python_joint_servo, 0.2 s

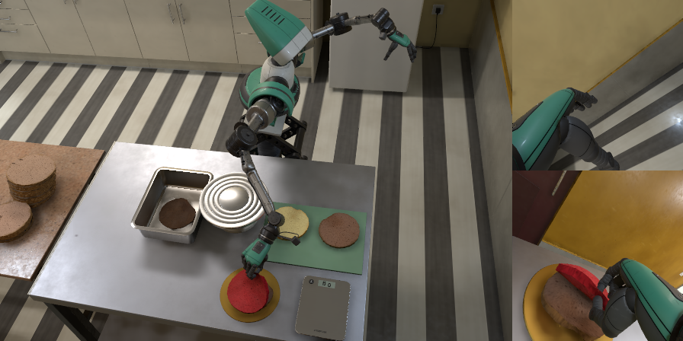R joints 50 113 -78 66 -126 58 -81, 118 -919 68, -17 -35 -92, -38 -84 39, 0, tips 17 37 105, 19 53 108, 7 45 62, -10 42 56, -22 42 51. L joints 100 42 -60 96 65 -97 46, 572 167 248, 0 0 -100, -100 0 0, 96, tips 15 12 123, 21 -106 124, 4 -106 125, -13 -107 122, -28 -104 102. Torso joints 223. Base. Camera 438 -1683 1566, -21 63 -75, 97 21 -9
right.servo_j([0.867, 1.966, -1.361, 1.159, -2.203, 1.006, -1.422])
right.gripper.move(0.000)
right.move_thumb(0.017, 0.037, 0.105)
right.move_index(0.019, 0.053, 0.108)
right.move_middle(0.007, 0.045, 0.062)
right.move_ring(-0.010, 0.042, 0.056)
right.move_little(-0.022, 0.042, 0.051)
left.servo_j([1.753, 0.732, -1.043, 1.676, 1.136, -1.695, 0.796])
left.gripper.move(0.096)
left.move_thumb(0.015, 0.012, 0.123)
left.move_index(0.021, -0.106, 0.124)
left.move_middle(0.004, -0.106, 0.125)
left.move_ring(-0.013, -0.107, 0.122)
left.move_little(-0.028, -0.104, 0.102)
torso.move(0.223)
base.move(0.000, 0.000, 0.000)

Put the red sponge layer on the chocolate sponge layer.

right.servo_j([0.889, 1.945, -1.390, 1.132, -2.080, 0.977, -1.493])
right.move_thumb(0.018, 0.043, 0.103)
right.move_index(0.020, 0.048, 0.105)
right.move_middle(0.007, 0.045, 0.063)
right.move_ring(-0.011, 0.043, 0.056)
right.move_little(-0.021, 0.042, 0.050)
left.servo_j([1.752, 0.733, -1.043, 1.677, 1.136, -1.695, 0.797])
